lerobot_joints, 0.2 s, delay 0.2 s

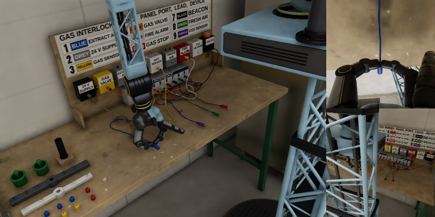R joints -47 69 -8 113 65 10 77, 429 311 54, -10 -5 -99, -15 -99 6, 1, tips 0 -14 158, 30 118 163, 0 10 160, -30 125 157. Torso joints 831. Base. Camera -261 834 757, 65 -55 -53, -69 -72 -9
{"j1.pos": -47.0, "j2.pos": 69.3, "j3.pos": -8.0, "j4.pos": 112.7, "j5.pos": 65.5, "j6.pos": 10.1, "j7.pos": 76.7, "grip.pos": 0, "thumb_x.pos": 0.0, "thumb_y.pos": -14.1, "thumb_z.pos": 157.8, "index_x.pos": 30.3, "index_y.pos": 118.5, "index_z.pos": 162.5, "middle_x.pos": 0.0, "middle_y.pos": 9.8, "middle_z.pos": 160.3, "ring_x.pos": -30.3, "ring_y.pos": 124.5, "ring_z.pos": 157.1, "t1.pos": 831.2, "forward.pos": 0.0, "left.pos": 0.0, "turn_left.pos": 0.0}

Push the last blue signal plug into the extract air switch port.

{"j1.pos": -51.1, "j2.pos": 65.4, "j3.pos": -14.5, "j4.pos": 113.7, "j5.pos": 49.3, "j6.pos": 15.2, "j7.pos": 63.9, "grip.pos": 0, "thumb_x.pos": 0.0, "thumb_y.pos": -11.0, "thumb_z.pos": 156.1, "index_x.pos": 30.3, "index_y.pos": 119.0, "index_z.pos": 162.0, "middle_x.pos": 0.0, "middle_y.pos": 4.8, "middle_z.pos": 157.1, "ring_x.pos": -30.3, "ring_y.pos": 127.2, "ring_z.pos": 154.4, "t1.pos": 831.2, "forward.pos": 0.0, "left.pos": 0.0, "turn_left.pos": 0.0}
